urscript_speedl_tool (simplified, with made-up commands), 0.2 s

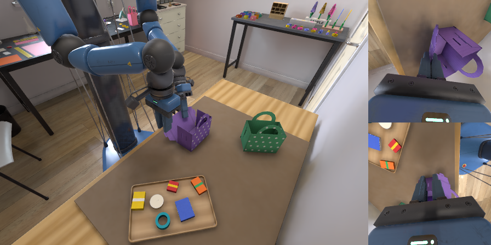R -55 391 391, 0 100 0, -76 0 65, 16. L 7 479 542, 18 79 -59, 64 -55 -54, 6. Base. Camera 552, 1 69 72, 100 -2 0

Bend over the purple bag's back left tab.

right: speedl(in_tool([0.000, 0.000, 0.000, 0.00, 0.00, 0.00]), a=5)
right: rq_move(210)
left: speedl(in_tool([-0.003, 0.001, -0.002, 0.00, 0.00, 0.00]), a=5)
left: rq_move(239)
set_base([0.000, 0.000, 0.00])
